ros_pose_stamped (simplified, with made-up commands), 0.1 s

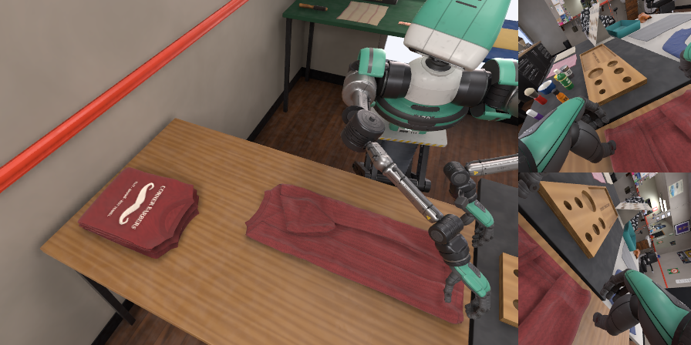R 681 87 879, 40 -9 -91, 27 96 2, 33, tips 15 23 124, 21 71 125, 4 71 125, -12 72 122, -28 74 109. L 473 146 871, 25 -6 -97, -22 -98 0, 34, tips 15 -22 125, 21 -71 125, 4 -72 125, -12 -72 121, -28 -74 109. Base. Camera 1102 -326 1746, -65 -17 -74, -22 97 -3
right_pose: {position: {x: 0.6814, y: 0.0866, z: 0.8794}, orientation: {x: 0.134, y: 0.968, z: -0.019, w: 0.210}}
right_gripper: {position: 0.0331}
right_thumb: {thumb_x: 0.0154, thumb_y: 0.0229, thumb_z: 0.1244}
right_index: {index_x: 0.0206, index_y: 0.0709, index_z: 0.1253}
right_middle: {middle_x: 0.0041, middle_y: 0.0712, middle_z: 0.1249}
right_ring: {ring_x: -0.0123, ring_y: 0.0720, ring_z: 0.1218}
right_little: {little_x: -0.0278, little_y: 0.0737, little_z: 0.1092}
left_pose: {position: {x: 0.4728, y: 0.1457, z: 0.8713}, orientation: {x: 0.986, y: -0.108, z: 0.129, w: 0.014}}
left_gripper: {position: 0.0339}
left_thumb: {thumb_x: 0.0149, thumb_y: -0.0223, thumb_z: 0.1246}
left_index: {index_x: 0.0209, index_y: -0.0707, index_z: 0.1254}
left_middle: {middle_x: 0.0039, middle_y: -0.0718, middle_z: 0.1253}
left_ring: {ring_x: -0.0123, ring_y: -0.0720, ring_z: 0.1214}
left_little: {little_x: -0.0278, little_y: -0.0738, little_z: 0.1092}
base: {forward: 0.0000, left: 0.0000, turn_left: 0.000}

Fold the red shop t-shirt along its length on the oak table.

right_pose: {position: {x: 0.6847, y: 0.1008, z: 0.8659}, orientation: {x: 0.129, y: 0.969, z: -0.020, w: 0.211}}
right_gripper: {position: 0.0334}
right_thumb: {thumb_x: 0.0155, thumb_y: 0.0226, thumb_z: 0.1245}
right_index: {index_x: 0.0211, index_y: 0.0707, index_z: 0.1251}
right_middle: {middle_x: 0.0041, middle_y: 0.0714, middle_z: 0.1250}
right_ring: {ring_x: -0.0123, ring_y: 0.0719, ring_z: 0.1218}
right_little: {little_x: -0.0277, little_y: 0.0735, little_z: 0.1092}
left_pose: {position: {x: 0.4738, y: 0.1474, z: 0.8666}, orientation: {x: 0.986, y: -0.108, z: 0.129, w: 0.014}}
left_thumb: {thumb_x: 0.0148, thumb_y: -0.0222, thumb_z: 0.1246}
left_index: {index_x: 0.0208, index_y: -0.0706, index_z: 0.1255}
left_middle: {middle_x: 0.0038, middle_y: -0.0724, middle_z: 0.1256}
left_ring: {ring_x: -0.0123, ring_y: -0.0728, ring_z: 0.1214}
left_little: {little_x: -0.0275, little_y: -0.0742, little_z: 0.1094}
base: {forward: 0.0002, left: 0.0000, turn_left: 0.000}
